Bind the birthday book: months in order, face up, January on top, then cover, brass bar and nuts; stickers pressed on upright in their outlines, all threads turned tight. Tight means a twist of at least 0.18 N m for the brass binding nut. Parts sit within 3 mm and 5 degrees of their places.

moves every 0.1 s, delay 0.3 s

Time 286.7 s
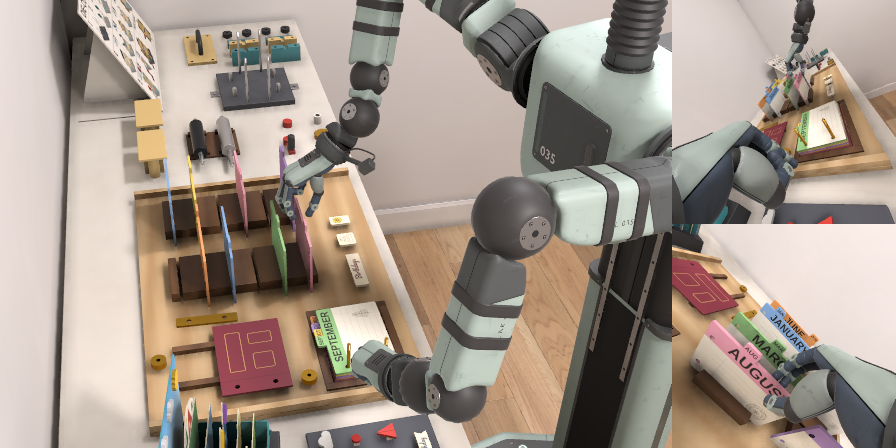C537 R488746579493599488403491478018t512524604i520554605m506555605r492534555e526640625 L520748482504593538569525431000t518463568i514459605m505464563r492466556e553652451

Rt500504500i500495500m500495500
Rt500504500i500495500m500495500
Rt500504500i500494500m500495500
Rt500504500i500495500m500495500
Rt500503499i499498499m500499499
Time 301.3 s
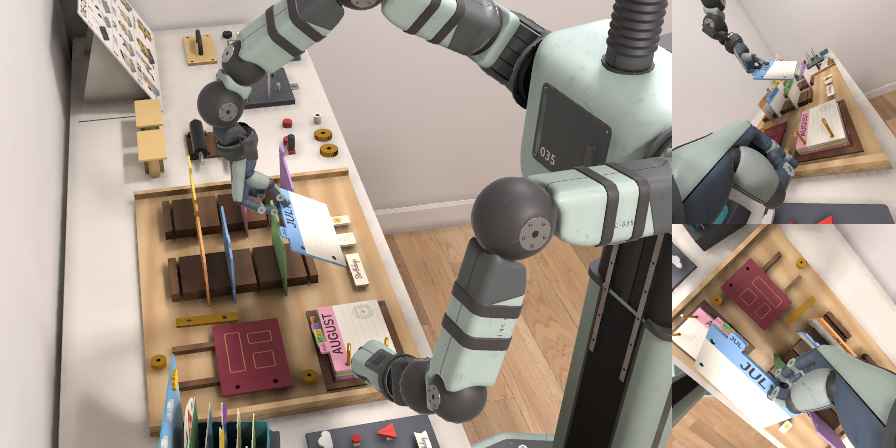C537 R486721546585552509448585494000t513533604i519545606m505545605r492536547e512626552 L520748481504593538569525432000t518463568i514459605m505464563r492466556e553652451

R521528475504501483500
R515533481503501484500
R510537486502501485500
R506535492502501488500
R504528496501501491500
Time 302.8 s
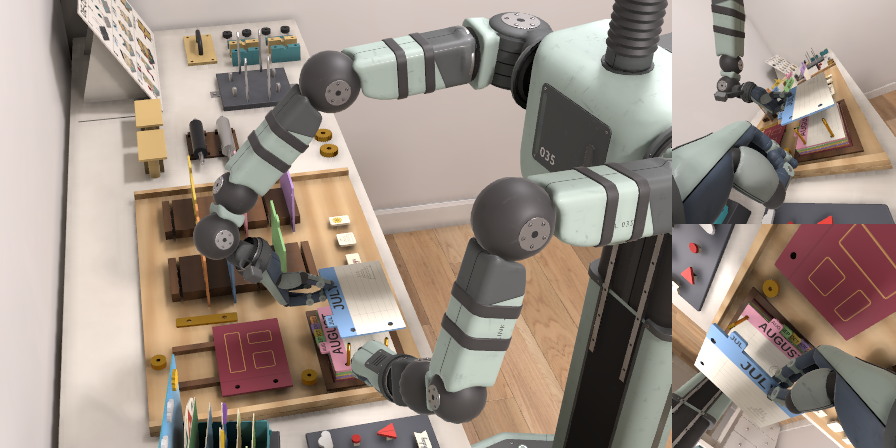C537 R500745528599507510492600504000t513533604i519545606m505545605r492536547e502664551 L519748481504592538569525431000t518463568i514459605m505464563r492466556e553652451

R501505499500502502500
R501510499500503503500
R501511499500503502500
R501510500501501501500
R502510500502500501500
R503511500503500502500
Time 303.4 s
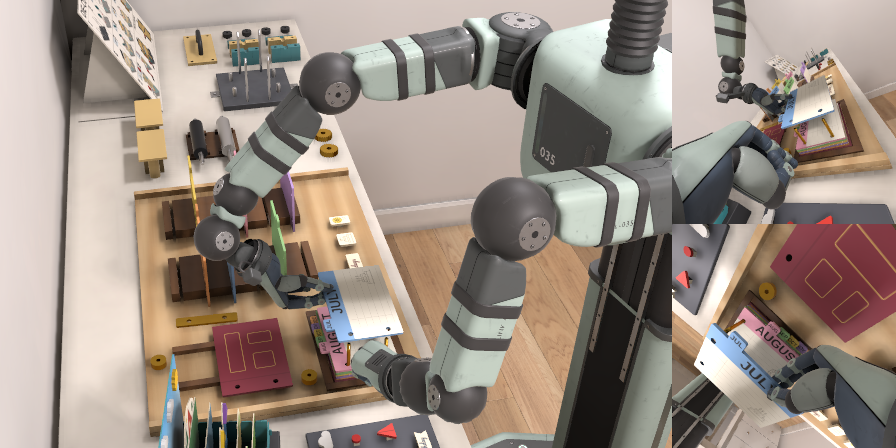C537 R499748527599510507490599505000t513533604i519545606m505545605r492536547e502666552 L519748481504592538569525432000t518463568i514459605m505464563r492466556e553652451

R503513499505501502500
R503514500507501502500
R502509500
hold
hold
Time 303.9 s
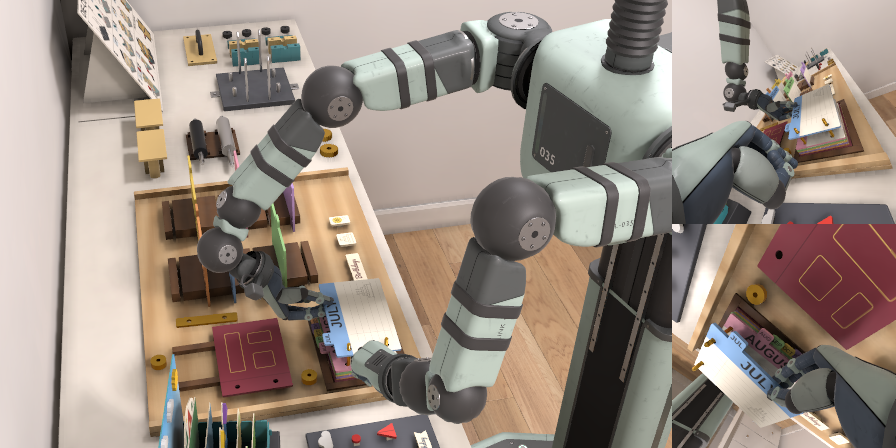C537 R500755527599512507488599511000t513533604i519545606m505545605r492536547e503672549 L519748481504592538569525432000t518463568i514459605m505464563r492466556e553652451

hold
hold
Rt501509497i499494498m500496498
Rt500503499i500498499m500499499
Rt500499500i500501500m500501500
hold
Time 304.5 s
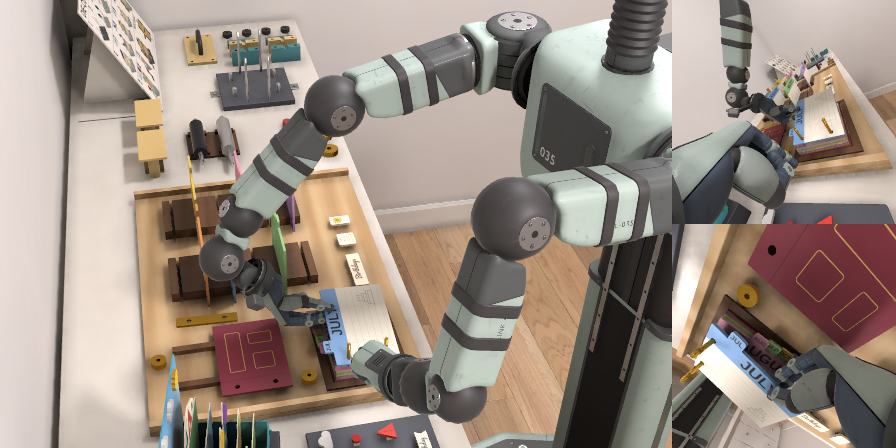C537 R500756527599512507487598514000t513533604i519545606m505545605r492536547e504673549 L519748481504592538569525432000t518463568i514459605m505464563r492466556e553652451

Ri500501500m500501500
Rt500499500i500501500m500501500
Rt500497500i500503500m500503500
Rt500494500i500506500m500506500r500499502
Rt500496500m500505500r500499504
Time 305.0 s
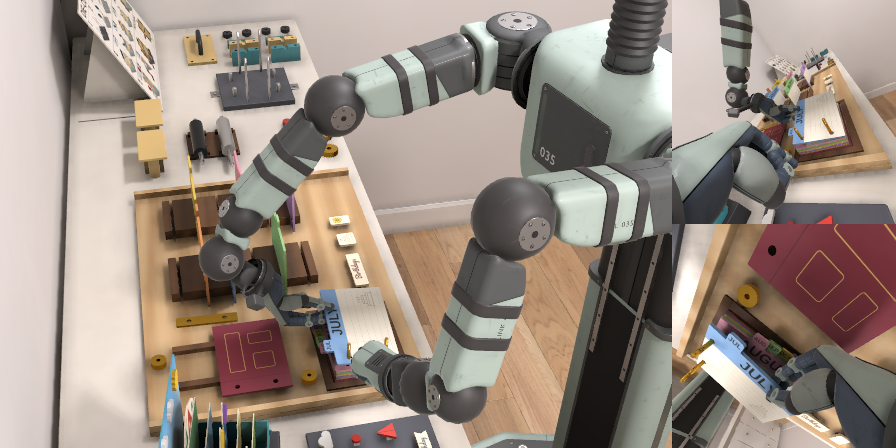C537 R500756527599512507487598514003t513531605i520547606m506547605r492536547e504673549 L519748481504592538569525432000t518463568i514459605m505464563r492466556e553652451

Ri500503500r500498505
Rr500499505
Rr500499505
R501499502500500502500
R495498510499500506500
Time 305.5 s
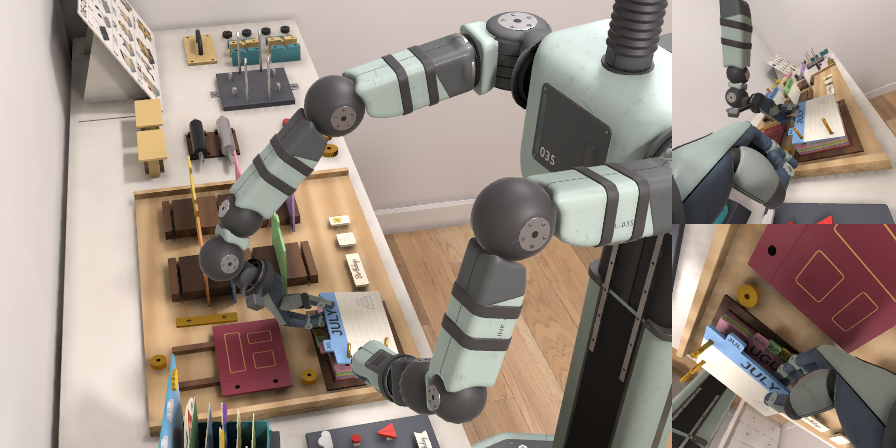C537 R500756527599512507487598514013t513527605i520552606m506553606r492534551e504673549 L519748481504592538569525432000t518463568i514459605m505464563r492466556e553652451

R489497518498500511500
R485496524497500515500
R485492524496500517500t500499500i500501500
R491476516496499517500t500497500i500502500m500502500
R497459508497498517500e515442482
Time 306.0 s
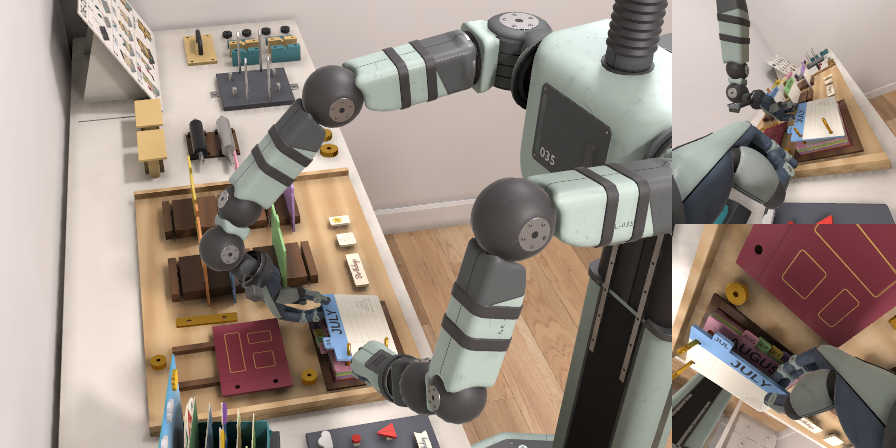C537 R496756532597524506476596512013t513527605i520552606m506553606r492533555e503664549 L519748481504592538569525432000t518463568i514459605m505464563r492466556e553652451

R499449503497497519500t500498500
R500449502497497518500
R494458506497497518500
R486470512496497518500
R477482517496497518500
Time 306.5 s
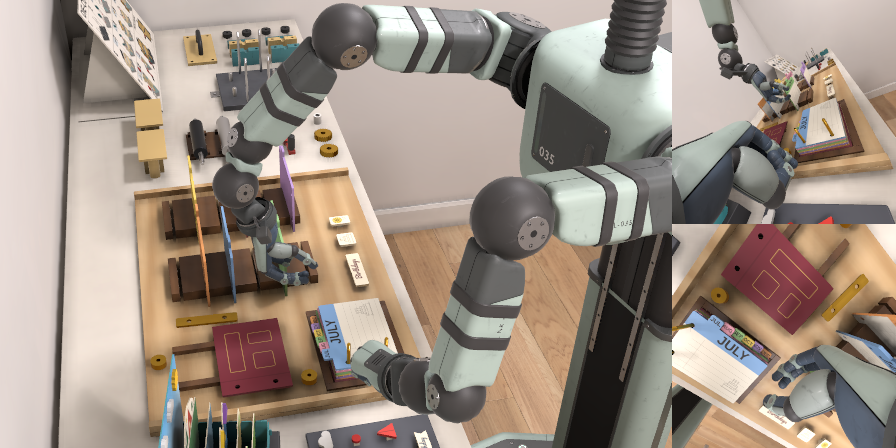C537 R491739538583555506445583504018t513524605i520554606m506555606r492533555e513633541 L519748481504592538569525432000t518463568i514459605m505464563r492466556e553652451

R472491520496497517500
R470495521495497517500
R469496522495497518500
R470497522495497518500
R471497522495497518500
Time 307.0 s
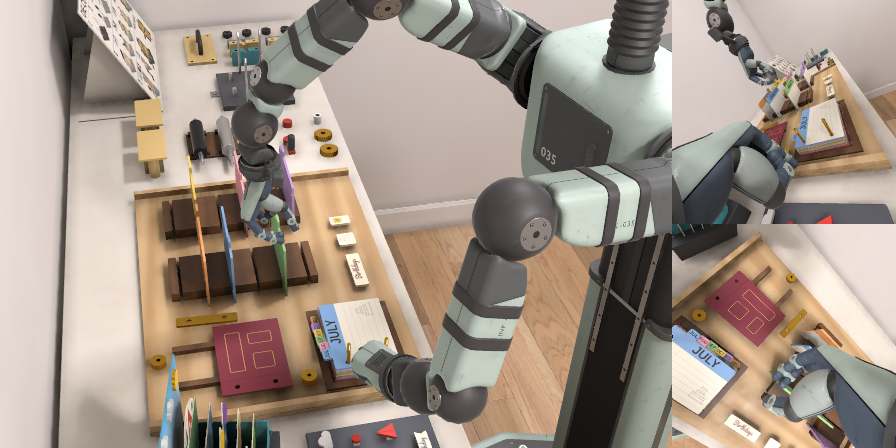C537 R480728546560580505420560495018t513524605i520554606m506555606r492533555e518622543 L519748481504592538569525432000t518463568i514459605m505464563r492466556e553652451

R470497523495497518500
R469498522495497518500
R469498522495497518500
R471499522495497518500
R474506521495498518500
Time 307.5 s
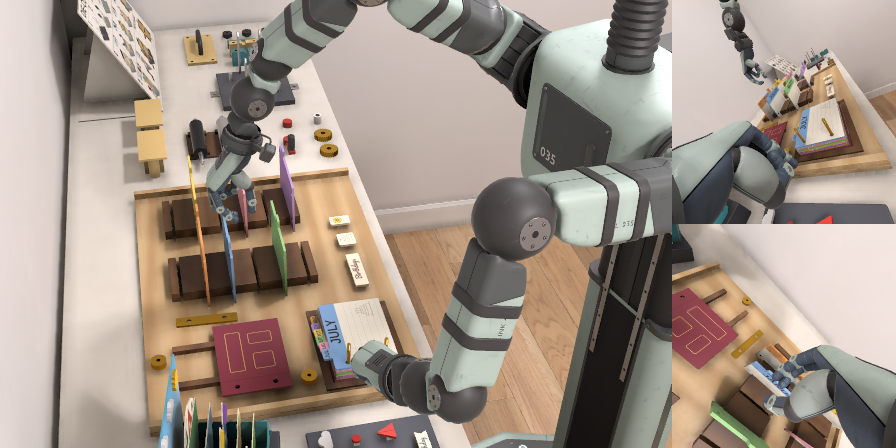C537 R461727558530595498406529485018t513524605i520554606m506555606r492533555e514622553 L520748481504592538569525432000t518463568i514459605m505464563r492466556e553652451

R479515519495498516500
R487520515496498512500
R495522510498499508500
R499514504499499504500
hold
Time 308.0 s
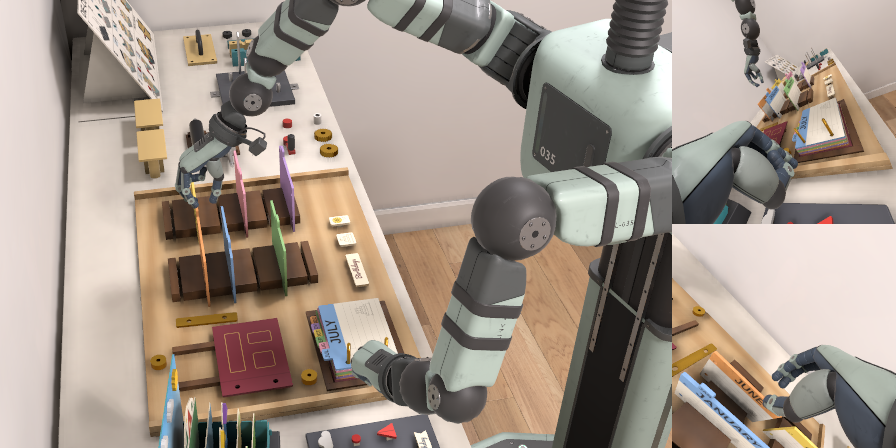C537 R445732569499599489402497479018t513524605i520554606m506555606r492533555e506631566 L519748482504593538569525432000t518463568i514459605m505464563r492466556e553652451

hold
hold
R502499500
hold
R502504500
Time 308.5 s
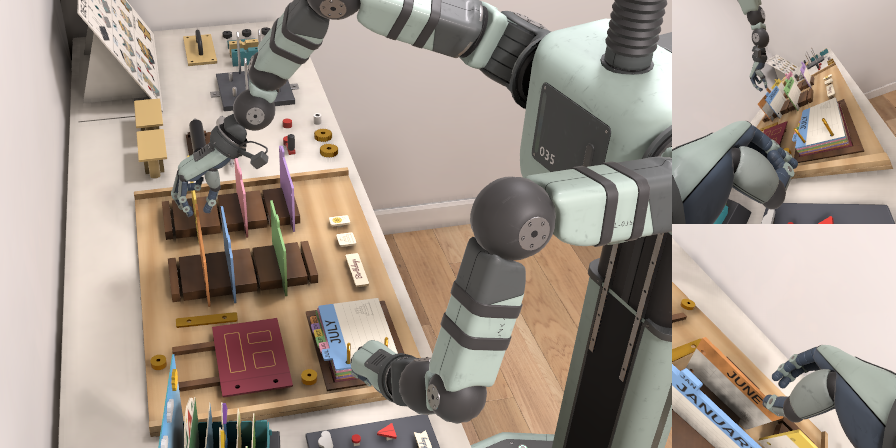C537 R444737570494599488403492478018t513524605i520554606m506555606r492533555e504635568 L519748481504593538569525431000t518463568i514459605m505464563r492466556e553652451

R502512500500501500500
R502518499
R501519499
R501514500
R502506500
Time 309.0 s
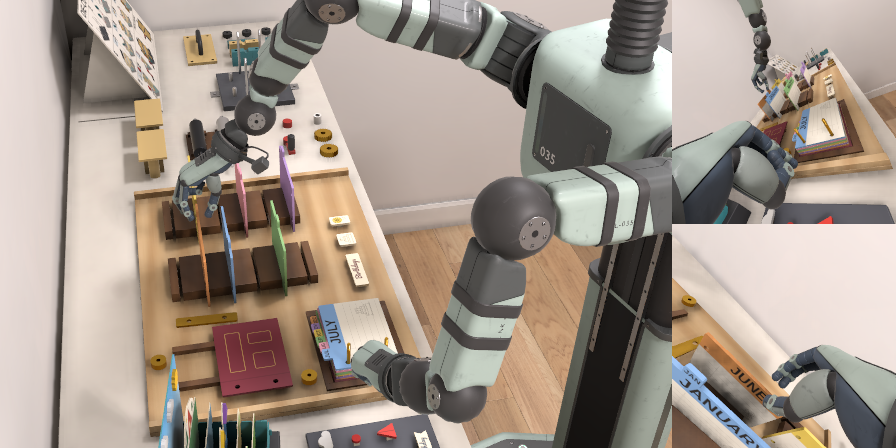C537 R444742570495599488403492479018t513524605i520554606m506555606r492533555e503639569 L519748482504593538569525431000t518463568i514459605m505464563r492466556e553652451

hold
hold
Rt500505500i500495500m500496500
Rt500506500i500493500m500494500
Rt500506500
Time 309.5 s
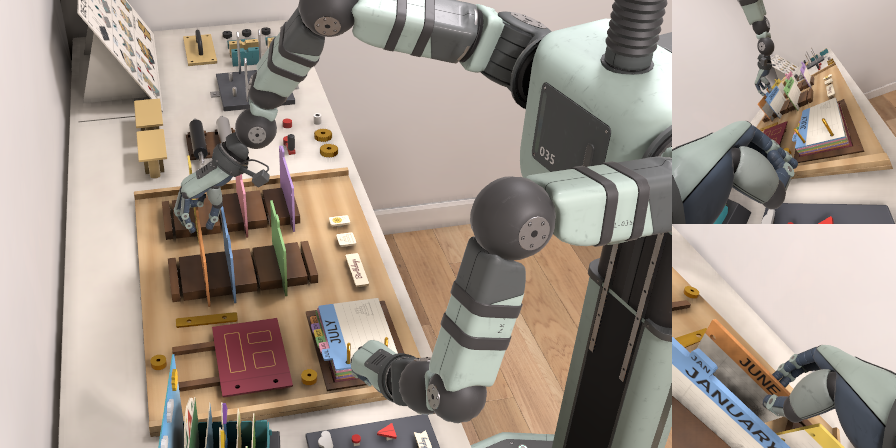C537 R444746571494599488403492479018t513524605i520554606m506555606r492533555e502642569 L519748482504593538569525431000t518463568i514459605m505464563r492466556e553652451

Rt500506500i500493500m500494500
Rt500505500i500493500m500494500
Rt500505499m500494499
R501493499t500502499m499498499
R501483499t501507497i499496498m499498498r500501499
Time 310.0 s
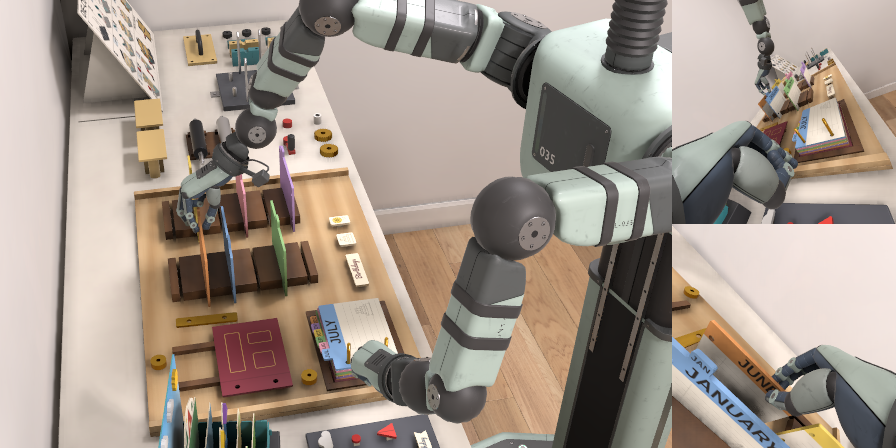C537 R444746571494599488403492479003t513531605i520546607m506547606r492533555e502642569 L519748482504593538569525431000t518463568i514459605m505464563r492466556e553652451

R501470500t501513496i499495498m499497498r500500498e507480494
R502460500t502515495m500496498r500500497
R503452499
R504448498500500499500m500495497r500500498
R508452494501501495500r500500498
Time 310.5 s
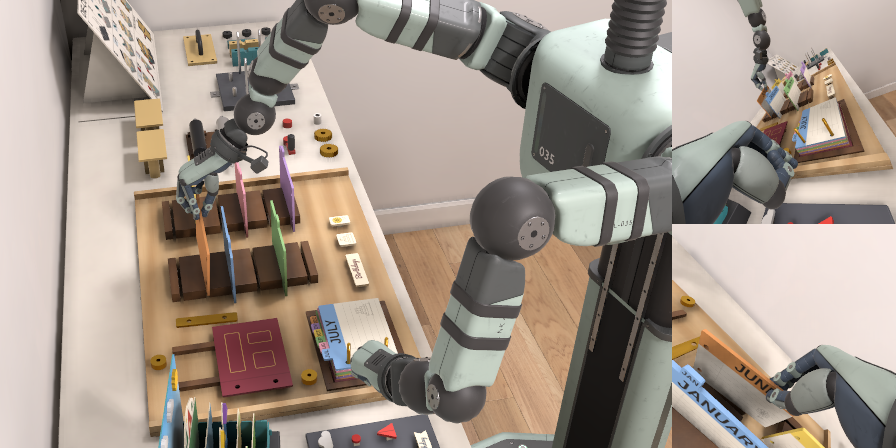C537 R444735571494599488403492479000t512531605i520542605m505545605r492534554e505633567 L519748482504593538569525431000t518463568i514459605m505464563r492466556e553652451

R516464487503501488500
R522479482504501484500r500500498
R524492481505501483500
R524501481505500482500r500500498
R525504480504500482500
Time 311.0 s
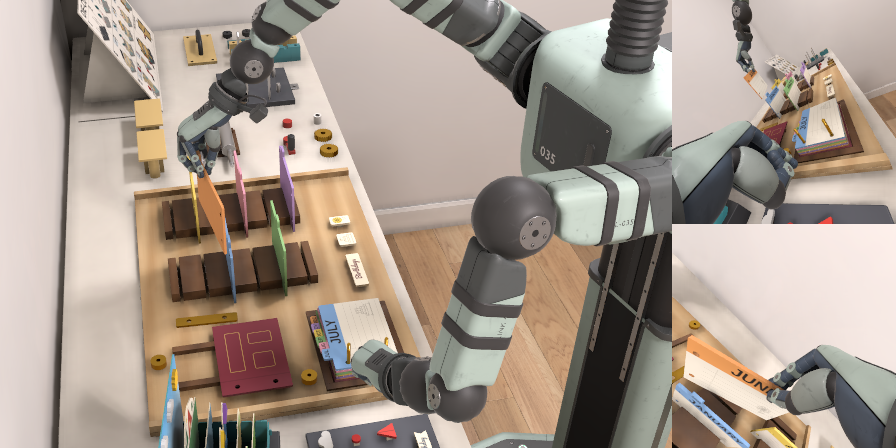C537 R451714566509599491402507480000t512531605i520542605m506545605r492534551e516616561 L520748482504593538569525431000t518463568i514459605m505464563r492466556e553652451

R525505481504501482500
R525505481504501482500t504514495r500501499
R525506480504501482500
R525506480505501482500
R525506481505500483500
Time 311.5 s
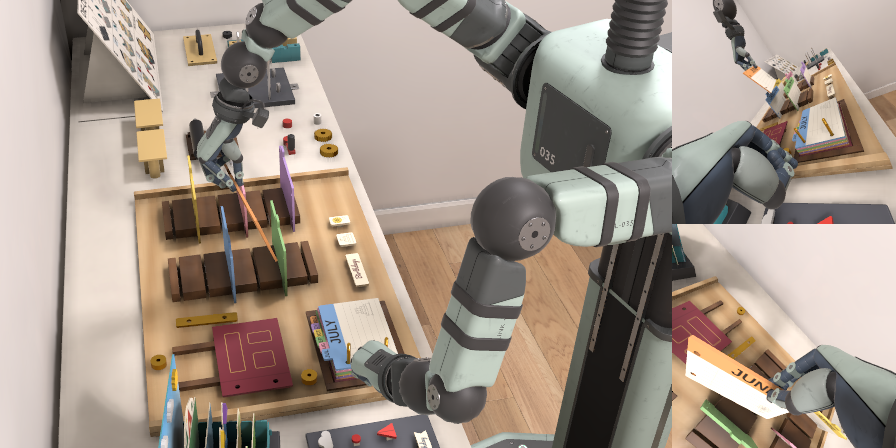C537 R466716555545589500412544484000t512532605i520542605m506545605r492534548e519616552 L519748482504593538569525431000t518463568i514459605m505464563r492466556e553652451

R525506481504500483500r500501499
R526506481504501482500
R525506481504501482500
R525507481504501482500
R525508481504501482500
